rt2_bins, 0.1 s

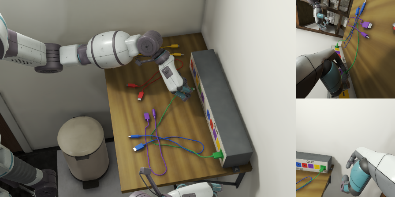R 643 -256 153, 34 40 -85, 94 -21 28, 14, tips 24 34 133, 26 83 136, 9 54 93. L 727 191 48, 67 -2 -74, -1 100 -4, 1, tips 24 -43 132, 27 -73 135, 9 -55 78. Base. Camera 418 -640 1205, 10 58 -81, 98 -18 -1

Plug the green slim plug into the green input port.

0 128 128 128 128 128 128 224 128 128 128 128 128 128 128 128 128 129 128 128 128 131 128 254 128 128 128 128 128 128 128 128 128 128 128 128
